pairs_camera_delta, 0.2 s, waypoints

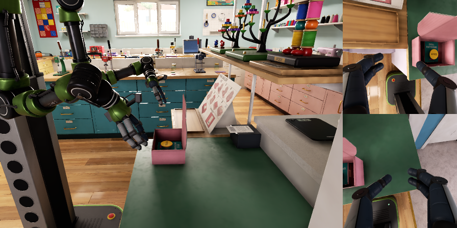R -89 81 642, 57 81 16, -8 25 -97, 34, tips 0 -26 145, 12 25 146, -12 25 146. L -52 -67 1139, 41 91 9, -9 14 -99, 71, tips 0 45 145, 12 -43 147, -12 -43 147. Base. Camera 514, -1 -94 -35

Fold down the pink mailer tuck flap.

R: position x=+0 y=-25 z=-10 grip=+1 thumb thumb_x=+0 thumb_y=+0 thumb_z=+0 index index_x=+0 index_y=+1 index_z=+0 middle middle_x=+0 middle_y=+1 middle_z=+0 | L: position x=+0 y=-25 z=-10 grip=+1 thumb thumb_x=+0 thumb_y=+0 thumb_z=+0 index index_x=+0 index_y=+0 index_z=+0 middle middle_x=+0 middle_y=+0 middle_z=+0 | base forward=+0 left=+0 turn_left=+0.0
